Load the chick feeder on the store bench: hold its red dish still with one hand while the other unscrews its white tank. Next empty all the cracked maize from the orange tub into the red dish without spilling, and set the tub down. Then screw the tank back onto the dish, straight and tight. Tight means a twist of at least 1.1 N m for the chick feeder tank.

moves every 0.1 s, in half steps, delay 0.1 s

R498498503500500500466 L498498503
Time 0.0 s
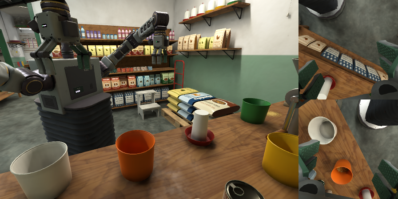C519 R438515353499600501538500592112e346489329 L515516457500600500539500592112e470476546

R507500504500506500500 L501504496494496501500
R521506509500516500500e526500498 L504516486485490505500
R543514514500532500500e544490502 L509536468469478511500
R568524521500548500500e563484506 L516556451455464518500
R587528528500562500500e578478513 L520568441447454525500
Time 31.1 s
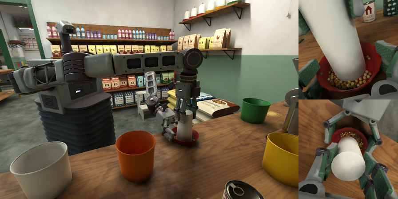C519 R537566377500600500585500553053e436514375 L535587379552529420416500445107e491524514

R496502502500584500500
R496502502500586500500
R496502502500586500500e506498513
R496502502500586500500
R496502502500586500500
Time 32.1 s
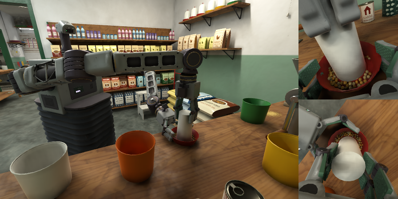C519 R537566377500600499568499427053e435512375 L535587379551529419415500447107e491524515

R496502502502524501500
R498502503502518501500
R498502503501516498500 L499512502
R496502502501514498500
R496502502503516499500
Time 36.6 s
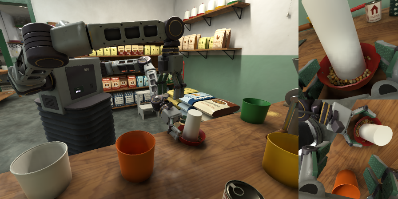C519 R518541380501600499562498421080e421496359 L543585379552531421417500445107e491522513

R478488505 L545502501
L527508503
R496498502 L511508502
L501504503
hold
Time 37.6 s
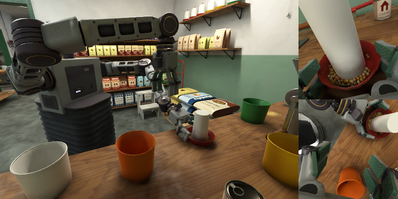C519 R514539381500600499562499421080e417494356 L551587379553531421417500445106e491526512

hold
R501498503
hold
hold
hold
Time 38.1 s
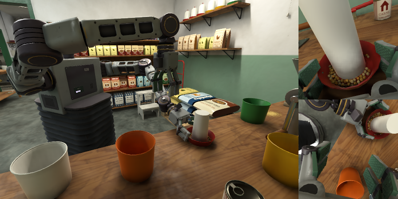C519 R515539381500600499562499421080e418494356 L551587379553531421417500445106e491526512

hold
hold
hold
L499496502500500500506
L499492502
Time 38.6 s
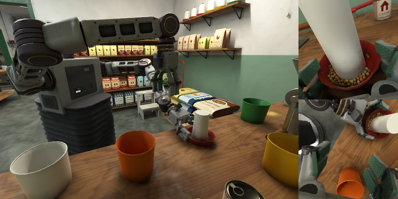C519 R515539381500600499562499421080e418494356 L551587379553531421417500445106e491526512

L493490507
L486488517
L477486531
L471478543
L462470558
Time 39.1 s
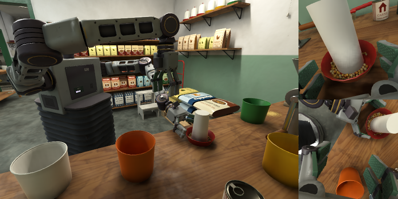C519 R515539381500600499562499421080e418494356 L547584385553531421417500445112e491523518

L455464569
L455464569
L459468559
L470476542
L480482527
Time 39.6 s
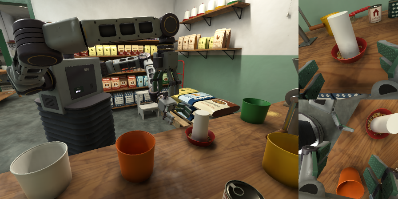C519 R515539381500600499562499421080e418494356 L537576400553530421417500445112e490514535

L490490512e497488505
Le499492494
hold
hold
L497496501
hold
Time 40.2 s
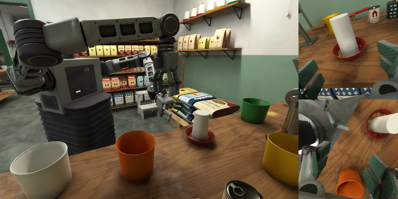C519 R515539381500600499562499421080e418494356 L536575402553531421417500445112e489512537

hold
L499496502
hold
hold
hold
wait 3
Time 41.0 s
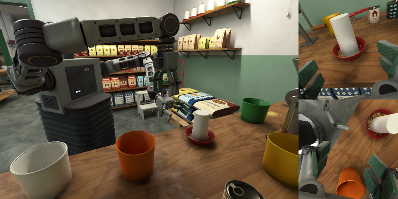C519 R515539381500600499562499421080e418494356 L536575402552531421417500445112e489512537

hold
hold
hold
hold
hold
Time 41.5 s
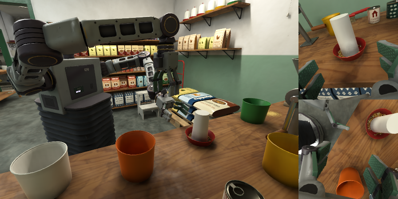C519 R515539381500600499562499421080e418494356 L536575402553531421417500445112e489512537

hold
hold
hold
hold
hold
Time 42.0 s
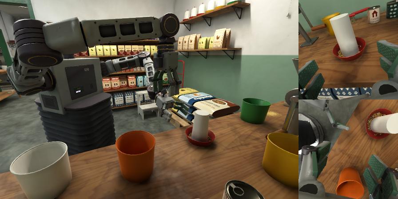C519 R515539381500600499562499421080e418494356 L536575402552531421417500445112e489512537

done
